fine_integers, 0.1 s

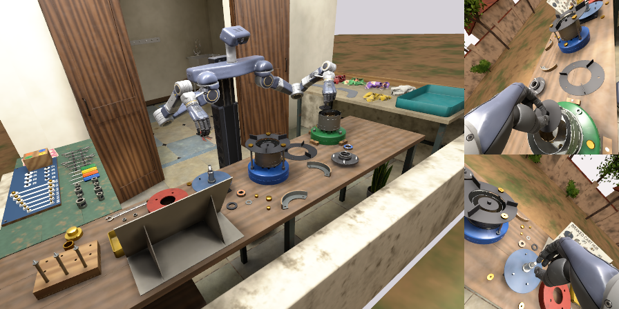R 369 -407 292, 0 0 -100, 100 8 0, 8, tips 17 41 123, 21 64 126, 4 64 125, -13 65 121, -28 67 109. L 421 420 237, 0 -1 -100, -71 71 -1, 2, tips 15 -35 125, 16 -59 126, 7 -45 63, -10 -43 56, -22 -42 51. Base. Camera 1460 -902 782, -76 45 -47, 54 83 -9
36925,-40699,29232,-21282,-23087,-18,841,1737,4093,12302,2135,6441,12577,437,6428,12544,-1288,6517,12139,-2767,6742,10918,42111,42008,23703,12015,-28974,168,199,1545,-3507,12460,1561,-5907,12562,659,-4505,6300,-1028,-4315,5612,-2209,-4224,5112,0,0,0

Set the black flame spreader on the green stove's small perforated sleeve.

36935,-40715,29218,-21276,-23079,-13,816,1727,4111,12340,2133,6446,12575,439,6375,12575,-1252,6463,12199,-2762,6760,10920,41958,42547,23440,12187,-28898,118,0,1621,-4434,12183,1651,-4981,12276,655,-4514,6305,-1058,-4259,5562,-2173,-4225,5117,-3,5,-2
